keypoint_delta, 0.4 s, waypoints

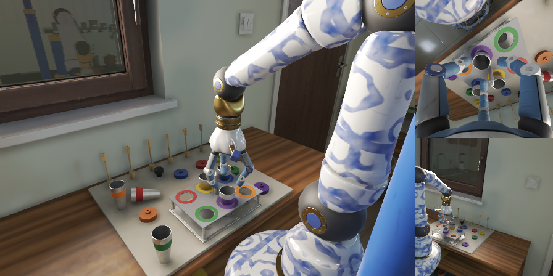R 49 376 564, 0 100 0, -92 0 40, 56, tips 0 -36 147, 31 18 146, -31 18 147. Base. Camera 522, 0 42 91, 100 0 0

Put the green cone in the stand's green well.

R450471454509500511492500488t500500500i500500500m501500500
